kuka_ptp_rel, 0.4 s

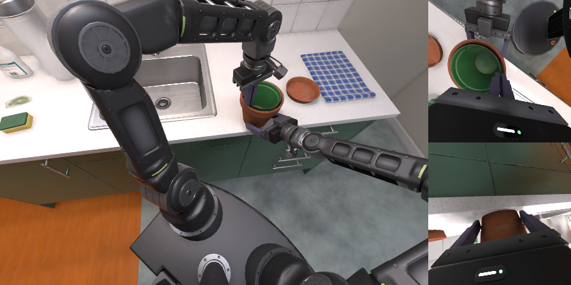R joints 18 52 41 120 -13 -8 -56, 491 161 931, 31 79 -53, -93 36 0, 104. L joints 10 3 19 112 -22 67 85, 443 209 1063, 5 -2 -100, -92 38 -6, 5. Torso joints 572. Camera 24 40 1562, 38 29 -88, 60 -80 0

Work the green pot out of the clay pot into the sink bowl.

R: PTP_REL {A1 0.01, A2 0.00, A3 0.01, A4 0.05, A5 -0.02, A6 -0.05, A7 -0.01}
R: GRIP(90.0)
L: PTP_REL {A1 -0.31, A2 0.31, A3 0.20, A4 -0.90, A5 -0.01, A6 0.73, A7 0.28}
L: GRIP(0.0)
